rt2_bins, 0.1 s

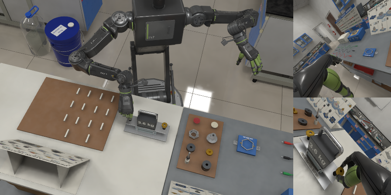R 521 -217 110, 0 0 -100, 100 -5 0, 12, tips 16 28 124, 15 65 126, 7 45 63, -10 43 56, -22 42 51. L 400 421 270, 22 13 -97, -83 -49 -26, 96, tips 15 12 123, 21 -106 124, 4 -106 125, -13 -107 122, -28 -104 102. Base. Camera 1348 -259 1510, -55 9 -83, 13 99 2

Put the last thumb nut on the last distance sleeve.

0 129 128 128 128 128 128 254 128 128 128 128 128 128 128 128 128 128 128 128 128 128 128 128 128 128 128 128 128 0 128 128 128 128 128 128 128 128 128 128 128 128 128 128 128 128 128 128
